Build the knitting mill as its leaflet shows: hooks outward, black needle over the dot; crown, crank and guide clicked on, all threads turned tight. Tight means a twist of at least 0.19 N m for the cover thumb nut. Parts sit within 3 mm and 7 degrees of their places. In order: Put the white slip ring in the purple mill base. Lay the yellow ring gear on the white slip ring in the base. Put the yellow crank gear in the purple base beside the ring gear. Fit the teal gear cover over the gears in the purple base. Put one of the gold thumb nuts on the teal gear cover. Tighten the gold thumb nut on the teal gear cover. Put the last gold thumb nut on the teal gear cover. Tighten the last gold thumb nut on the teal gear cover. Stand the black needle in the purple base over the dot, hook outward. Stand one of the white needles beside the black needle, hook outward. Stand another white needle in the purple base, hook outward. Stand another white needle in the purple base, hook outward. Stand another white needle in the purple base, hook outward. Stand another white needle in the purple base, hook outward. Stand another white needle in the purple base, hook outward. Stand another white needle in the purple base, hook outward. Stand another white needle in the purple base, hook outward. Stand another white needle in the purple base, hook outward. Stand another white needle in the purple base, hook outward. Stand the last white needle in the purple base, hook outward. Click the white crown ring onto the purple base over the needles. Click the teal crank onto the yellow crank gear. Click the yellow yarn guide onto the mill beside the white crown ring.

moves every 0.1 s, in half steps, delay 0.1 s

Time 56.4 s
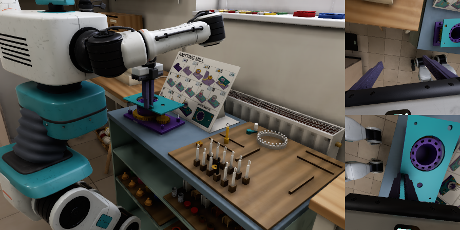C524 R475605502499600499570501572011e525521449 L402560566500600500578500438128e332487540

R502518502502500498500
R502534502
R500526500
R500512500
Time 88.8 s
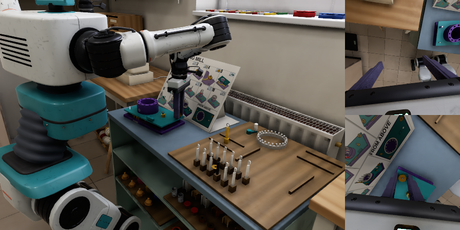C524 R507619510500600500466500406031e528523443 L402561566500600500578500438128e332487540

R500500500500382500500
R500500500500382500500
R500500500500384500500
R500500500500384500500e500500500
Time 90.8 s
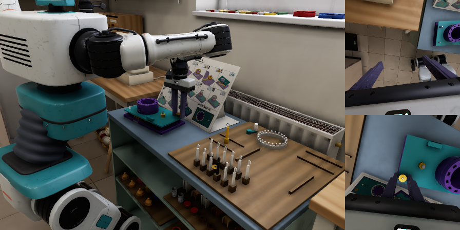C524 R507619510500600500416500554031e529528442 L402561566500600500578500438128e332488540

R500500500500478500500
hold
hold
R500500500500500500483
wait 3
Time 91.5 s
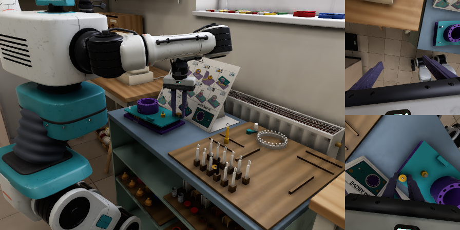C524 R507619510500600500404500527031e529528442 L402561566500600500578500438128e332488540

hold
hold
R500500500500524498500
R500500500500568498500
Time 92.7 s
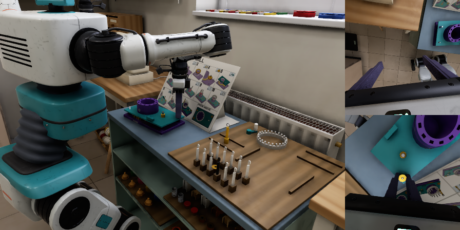C524 R507619510500600500519500598022e529528442 L402561566500600500578500438128e332487540

R500500500500608500500
R500500500500608500500
R500500500500608500500
R500500500500608500500e498492502
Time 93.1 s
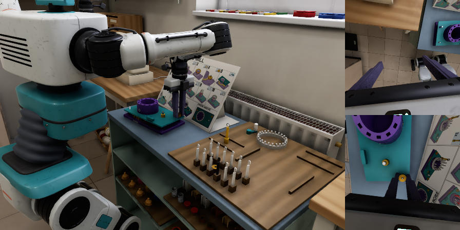C524 R507619510500600500585500552022e529526442 L402561566500600500578500438128e332487540

R500500500500608500500
R500500500500608500500
R500500500500608500500
R500500500500608500500e497490505
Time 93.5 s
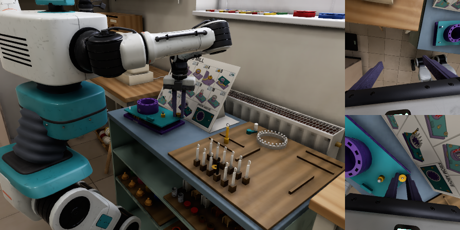C524 R507619510500600500596500472022e529525443 L402561566500600500578500438128e332487540

R500500500500596500500
R500500500500578500500
R500500500500568500500
R500500500500564500500
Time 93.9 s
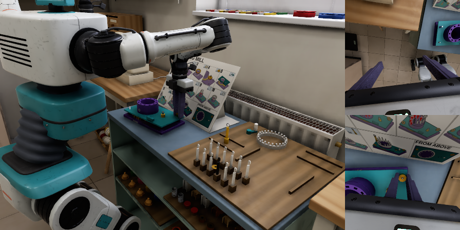C524 R507619510500600500553500415022e528524443 L402561566500600500578500438128e332488540

R500500500500564500500
R500500500500564500500
R500500500500554500500
R500500500500538500500
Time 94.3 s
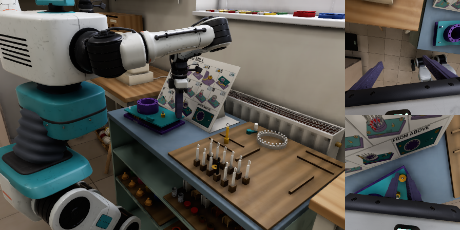C524 R507619510500600500507500400022e528523443 L402561566500600500578500438128e332487540

R500500500500526500500
R500500500500498500500
hold
hold
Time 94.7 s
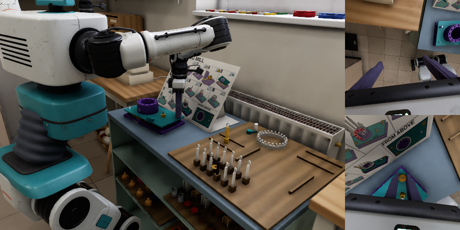C524 R507619510500600500491500400022e528523443 L402561566500600500578500438128e332487540

hold
hold
R500500500500528500500
R500500500500554500500
R500500500500542500500
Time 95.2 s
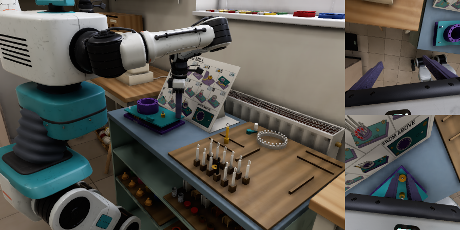C524 R507619510500600500485500401022e528523443 L402561566500600500578500438128e332487540

R500500500500518500500
hold
hold
R500500500500534500500
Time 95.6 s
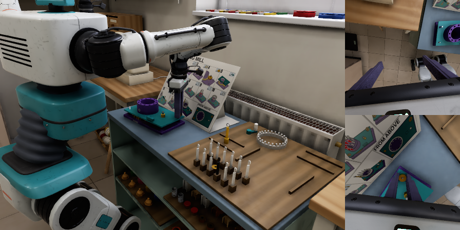C524 R507619510500600500468500405023e528523443 L402561566500600500578500438128e332487540

R500500500500560500500
R500500500500544500500
hold
hold
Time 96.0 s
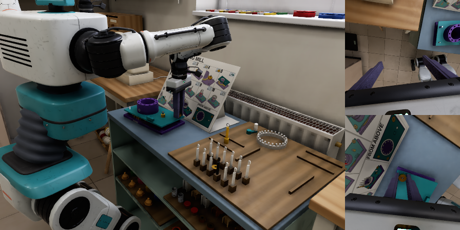C524 R507619510500600500443500418024e528523444 L402561566500600500578500438128e332487540

R500500500500502500510
hold
hold
hold
hold
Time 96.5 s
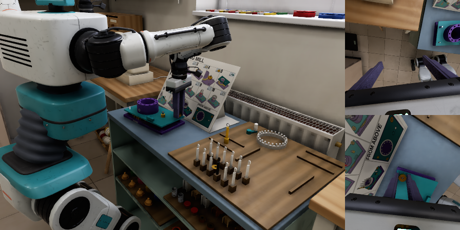C524 R507619510500600500442500418034e528523444 L402561566500600500578500438128e332487540

hold
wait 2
R500474500
R503452491500496500503
R517456451500480500500
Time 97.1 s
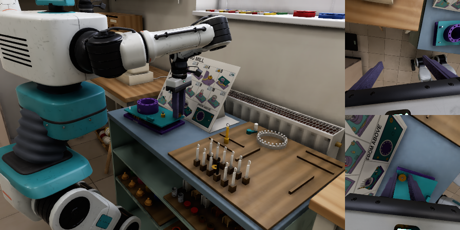C524 R507617510500600500442500419034e528522443 L402561566500600500578500438128e332488540

R530474408500464500504e530478408
R538482391500456500500e529484388
R535482389498454500500e522494383
R535482387498454500500e513502376
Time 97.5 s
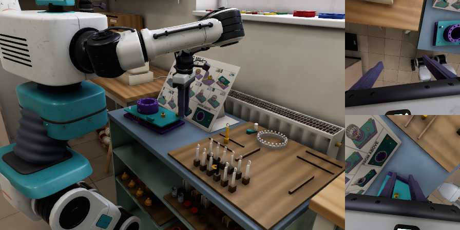C524 R512609493500600501462501407038e533517425 L402561566500600500578500438128e332488540

R537482387498454500505
R537482387498452500500
R537484387498452500500
R537486387498454498500
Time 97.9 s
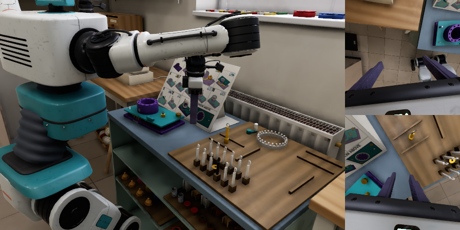C524 R520605468500600501497501400043e534520396 L402561566500600500578500438128e332488540

R537490387498454498500
R537494387496454501500
R539498387496454501500
R539500387498452498500
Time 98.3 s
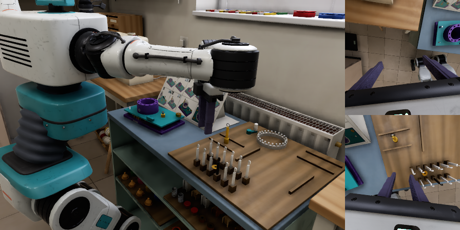C524 R528603444500600501532501405043e524531368 L402561566500600500578500438128e332488540

R536500393498456498500e426562427
R522502432496474499500
R508502476
R503500495498498500500
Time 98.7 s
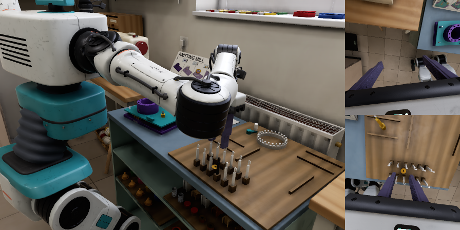C524 R534603423500600501559501419043e509543352 L402560566500600500578500438128e332487540

hold
hold
R498530500
R498560500
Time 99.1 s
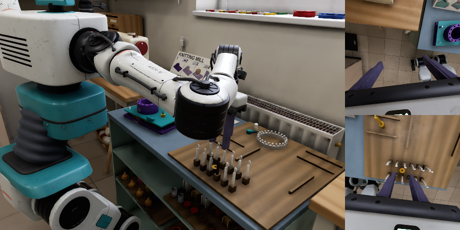C524 R535603422500600500559500420043e509543352 L402561566500600500578500438128e332487540

R498570498500502498500
R498568498500502498500
R498566500e511478506
R500562500e516474512
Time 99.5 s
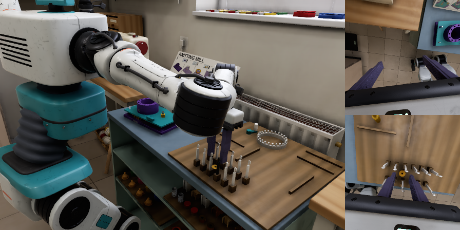C524 R534617422500600500559500419043e509542352 L402561566500600500578500438128e332487540

R500542500e511482508
R500516500e505490503
R500502500
R500500500
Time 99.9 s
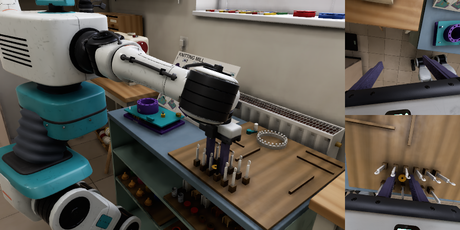C524 R534626422500600500559500419043e512537354 L402561566500600500578500438128e332488540

hold
R500500500500500500467
hold
hold
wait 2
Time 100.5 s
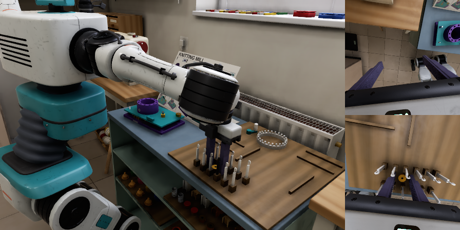C524 R534626422500600500559500419037e512537354 L402561566500600500578500438128e332488540

hold
hold
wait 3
R500458500
R500414500
